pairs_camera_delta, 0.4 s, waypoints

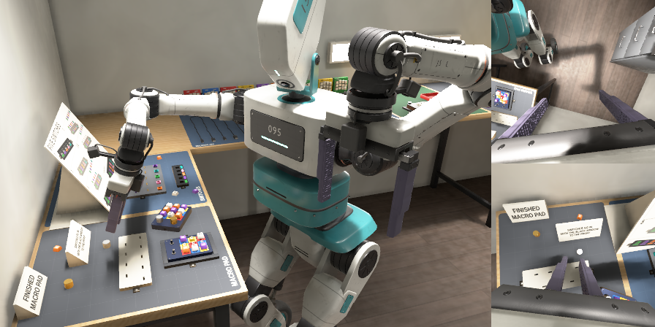R -346 157 1070, -33 85 42, 2 -43 90, 30. L 185 77 680, 1 90 43, 65 32 -69, 128. Base. Camera 1492, -1 -90 -43

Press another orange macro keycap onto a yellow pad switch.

R: position x=-145 y=+10 z=+15 rotation rx=+0.1 ry=+9.7 rz=+5.0 | L: position x=+0 y=+0 z=+0 rotation rx=+0.0 ry=+0.0 rz=+0.0 | base forward=+0 left=+0 turn_left=+0.0
